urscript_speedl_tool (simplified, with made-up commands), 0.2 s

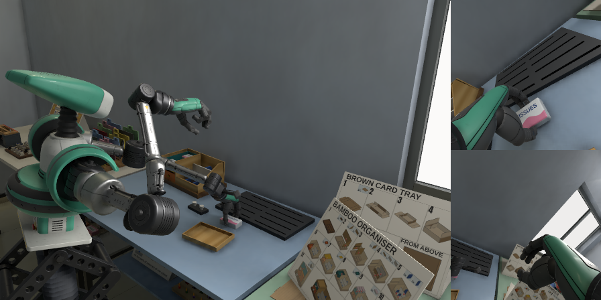R -72 350 1195, 43 87 26, 74 -50 45, 18, tips 15 30 124, 24 63 125, 7 63 125, -10 41 66, -21 39 59. L 34 819 1473, 0 100 0, -59 0 -81, 45, tips 15 -16 124, 23 -75 125, 6 -76 125, -9 -40 61, -21 -39 55. Base. Camera 1605, 0 33 94, 100 -1 0

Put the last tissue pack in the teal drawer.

right: speedl(in_tool([0.000, 0.000, 0.000, 0.00, 0.00, 0.00]), a=5)
right: rq_move(206)
right: set_thumb([0.000, 0.000, 0.000])
right: set_index([0.000, 0.000, 0.000])
right: set_middle([0.000, 0.000, 0.000])
right: set_ring([0.000, 0.000, 0.000])
right: set_little([0.000, 0.000, 0.000])
left: speedl(in_tool([0.000, 0.000, 0.000, 0.00, 0.00, 0.00]), a=5)
left: rq_move(175)
left: set_thumb([0.000, 0.000, 0.000])
left: set_index([0.000, 0.000, 0.000])
left: set_middle([0.000, 0.000, 0.000])
left: set_ring([-0.004, 0.001, -0.014])
left: set_little([-0.002, 0.000, -0.008])
set_base([0.000, 0.000, 0.00])
